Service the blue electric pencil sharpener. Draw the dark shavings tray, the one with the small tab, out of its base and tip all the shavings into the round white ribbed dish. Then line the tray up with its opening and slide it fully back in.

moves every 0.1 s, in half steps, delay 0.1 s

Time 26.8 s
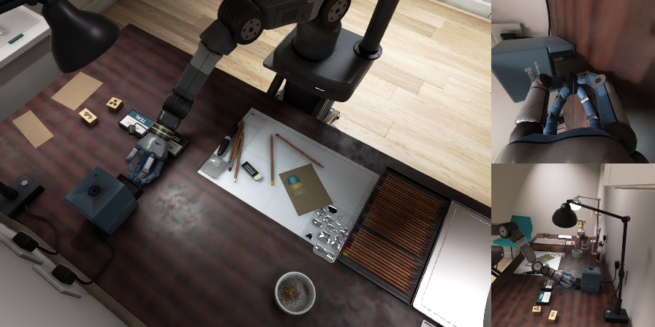C561 R426697352451540423576564485012t500489621i514500624m500515624r488500622e498630424

R485500479t500505497i487498493m499486492r511497495
R487502483t500506497i486498493r511497495
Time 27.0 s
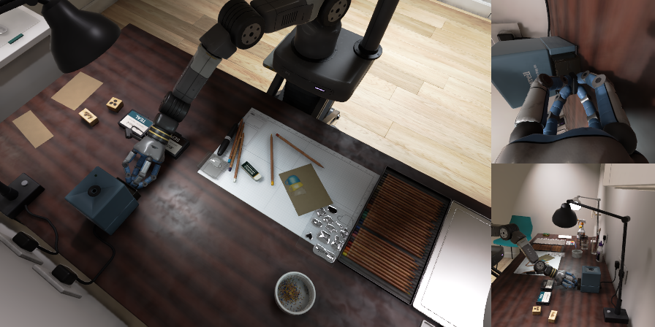C561 R424697350451541423576563486012t500489621i514500624m500515624r488500622e498633423

R491500485i486498492r511497495
R493500489i486498492m499485492r511497495
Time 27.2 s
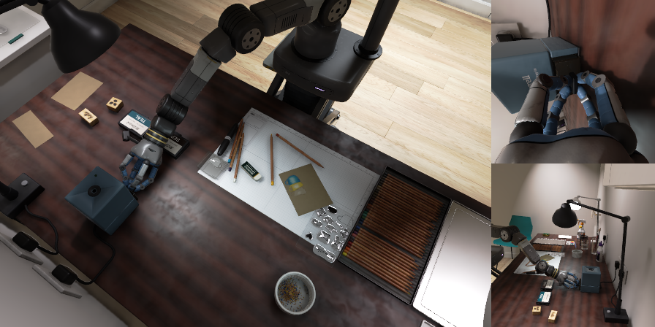C561 R423698348451541423576563486012t500489621i514500624m500515624r488500622e498636422

R497500493t500504498i490498494m500489494r508498496
R498500499504500498500t500501499i496499498m500496498r503499499
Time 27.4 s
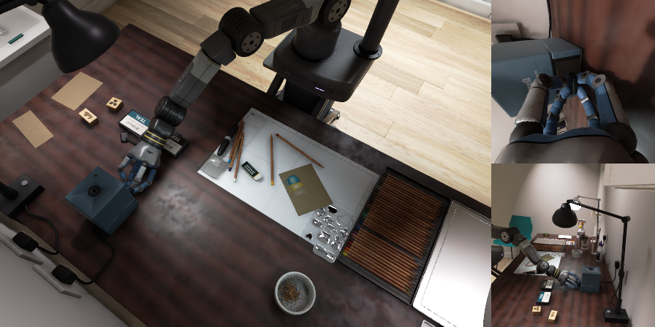C561 R422697346451541423576563486012t500489621i514500624m500515624r488500622e498638422

R500498500507500497500t500499500i501500500m500501500r499500500
R502496501508500495500t500497500i503500500m500503500r497500500
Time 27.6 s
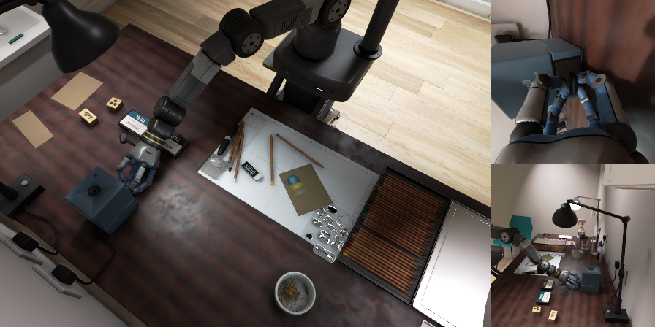C561 R422698346451542423576563486012t500489621i514500624m500515624r488500622e498639422

R503494499508500495500t500495500i505500500m500505500r495500500
R502492501507500497500t500489501i509500499m500509499r490500501
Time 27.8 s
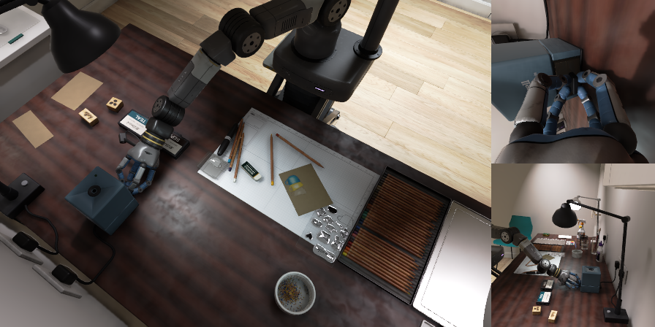C561 R422698346452545425578562488016t500487621i516500624m500517624r486500622e499638422

R501490503506500499500t500488502r492500501
Rt500493501i505500499m500504499
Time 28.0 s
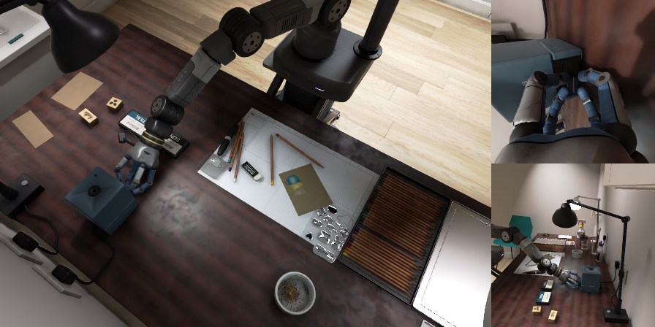C561 R422697346453547426578562489022t500484621i519500624m500520624r483500622e499638421

Rt500495502i501500500
Rm500499500
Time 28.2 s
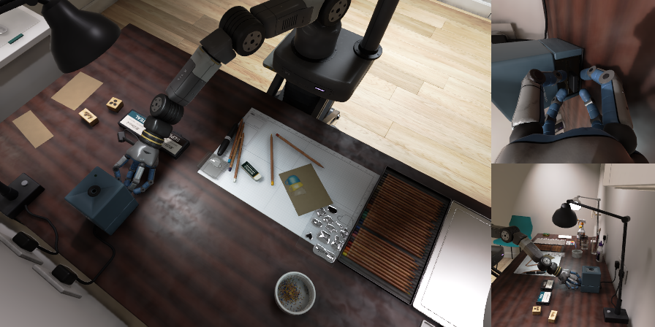C561 R422697346453548426578562490032t500478622i523500623m500524623r478500623e499637421

Rt500499500i497500499m500497499r502500499
Rt500500501i499500500m500499500r499500500
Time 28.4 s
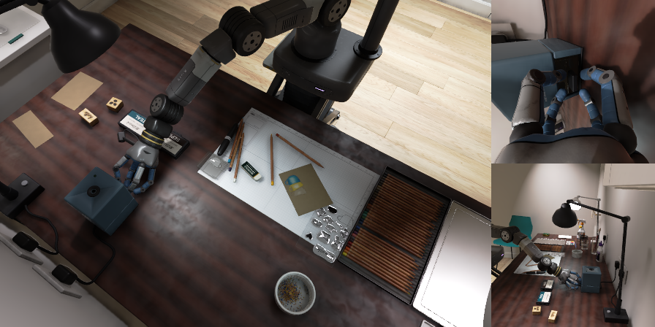C561 R422697346453548426578562490033t500477623i523500623m500523623r478500623e499637421

hold
Rr499500501
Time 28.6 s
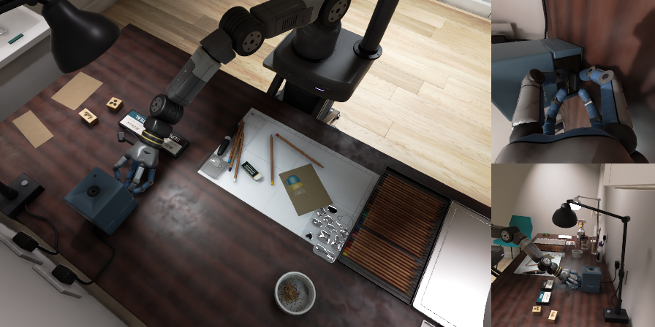C561 R422697346453548426578562490031t500478623i522500623m500522623r478500623e499637421

hold
R503498499t500499500
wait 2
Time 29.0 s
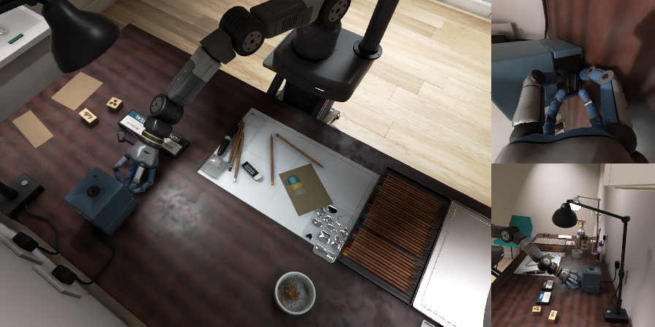C561 R422697346453548426578562490031t500478623i522500623m500523623r477500623e499637421

Rt500499500
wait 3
R500498500t500499501
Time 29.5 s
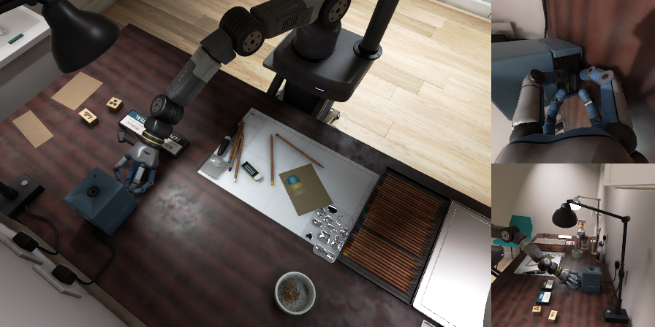C561 R422697346453548426578562490032t500477623i522500623m500523623r477500623e499637421

hold
hold
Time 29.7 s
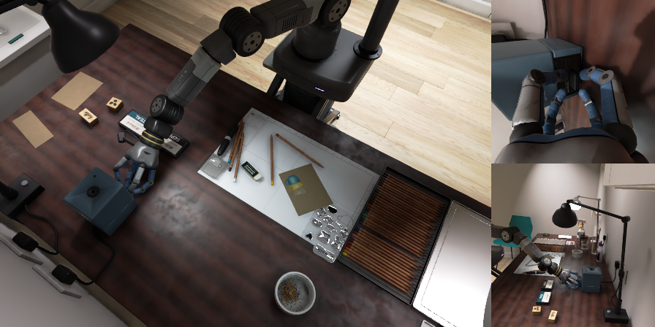C561 R422697346453548426578562490032t500477623i522500623m500523623r477500623e499637421

hold
Rt500499500
hold
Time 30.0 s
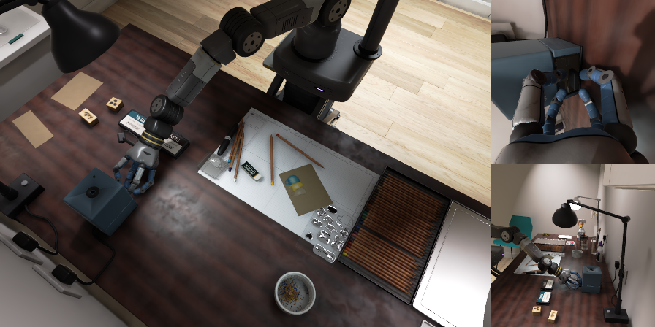C561 R422697346453548426578562490032t500477624i522500623m500523623r477500623e499637421

hold
R504496505t500500499
R507496511t500501500
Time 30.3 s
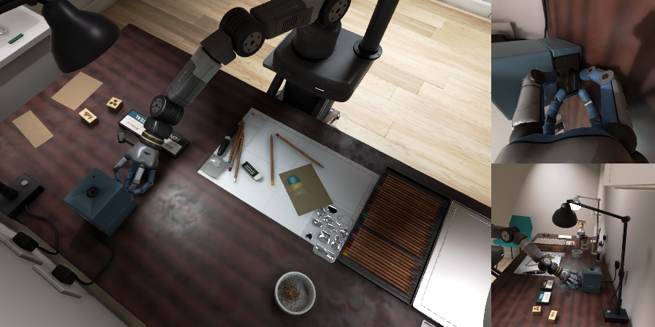C561 R422697346453548426578562490032t500477624i522500623m500523623r477500623e499637421

R512492519501500498500
R518488528t500494500i507500500m500506500r494500500
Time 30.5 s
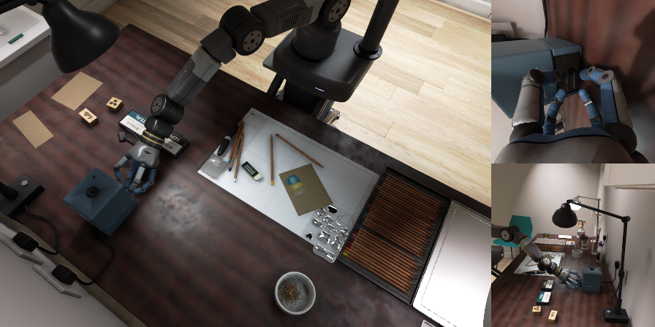C561 R423697347453548426578562490032t500477623i522500623m500523623r477500623e499636421

R522484536503500499500t500486500i514500500m500514500r486500500
R526478538504500498500
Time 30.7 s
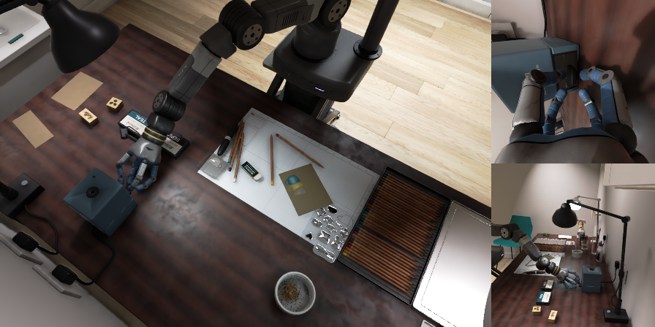C561 R424696348453549426578561490032t500477623i522500623m500523623r477500623e499631422

R526470540505498496500
R526466540505498496500
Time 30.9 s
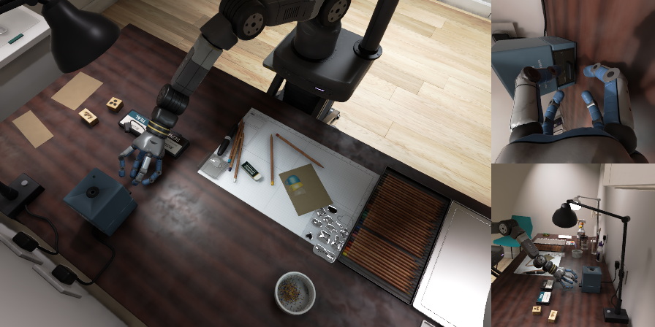C561 R427694353453550427579561491052t500466623i532500623m500532623r468500623e500625424

R526464538507500497500i502500500
R522466533508500495500
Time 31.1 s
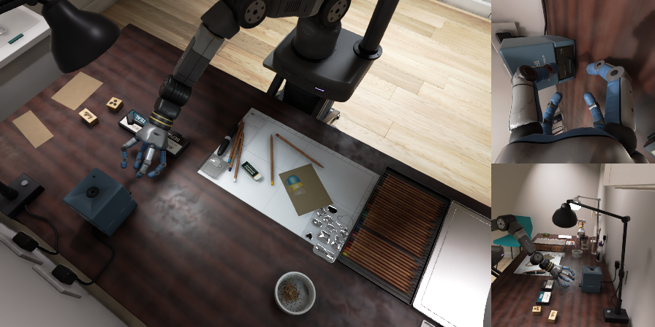C561 R430691358454552428580560493059t500463623i536500623m500536623r464500623e501618426

R516470527
R512474522505500496500
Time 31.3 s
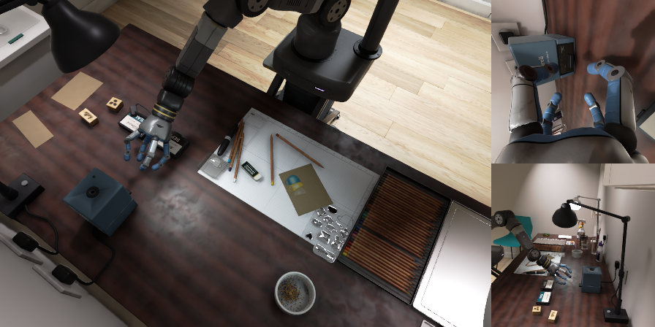C561 R432687361455554429580559494060t500463623i536500623m500536623r463500623e503613428

R509480515
R506488509
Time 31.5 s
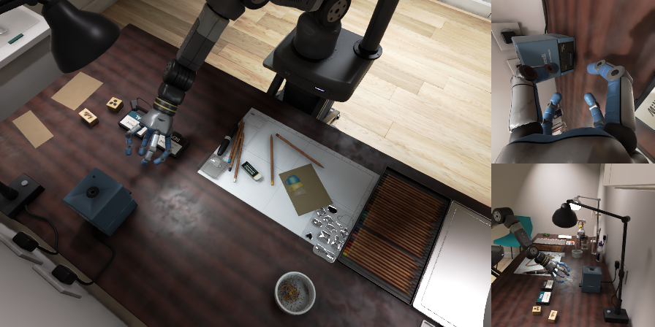C561 R433685363455555430581559495060t500463623i536500623m500536623r463500623e504609429

R504494505501500498500
hold
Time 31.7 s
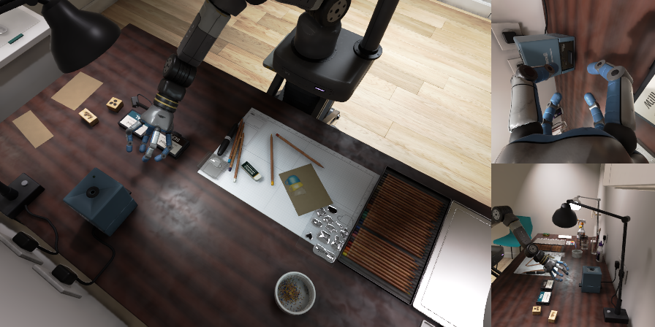C561 R434683364456557431581558496060t500463623i536500623m500536623r463500623e504608430

hold
hold
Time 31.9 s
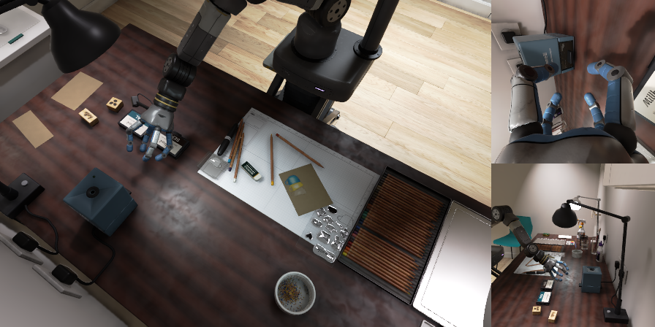C561 R434683365456557431582557496060t500463623i536500623m500536623r463500623e505607430

hold
hold
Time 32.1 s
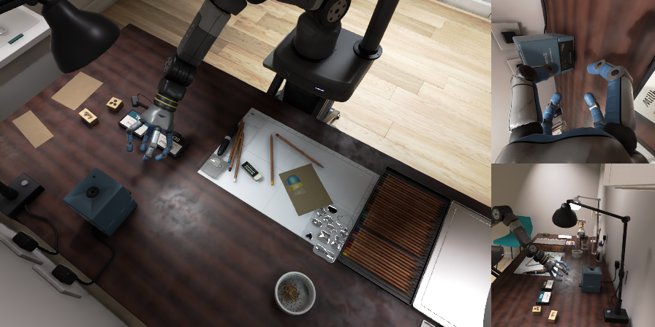C561 R434683365456557431582557496060t500463623i536500623m500536623r463500623e505607430

hold
hold
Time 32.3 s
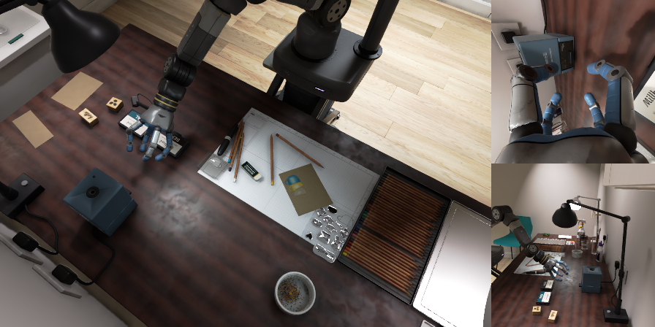C561 R434683365456557431582557496060t500463623i536500623m500536623r463500623e505607430

hold
hold
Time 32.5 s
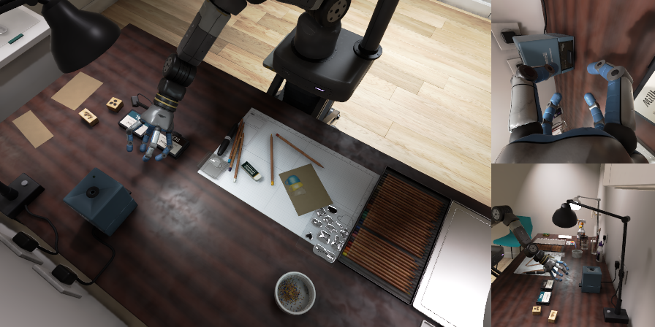C561 R434683365456557431582557496060t500463623i536500623m500536623r463500623e505607430

hold
hold
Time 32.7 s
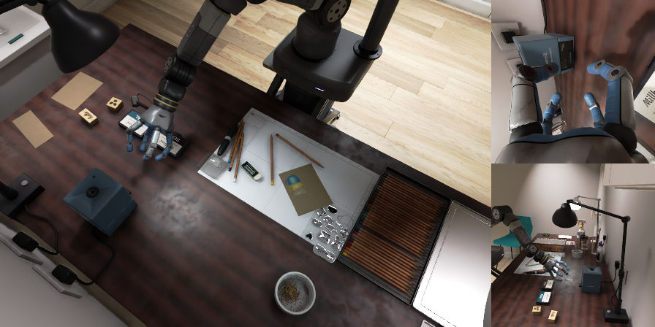C561 R434683365456557431582557496060t500463623i536500623m500536623r463500623e505607430

done
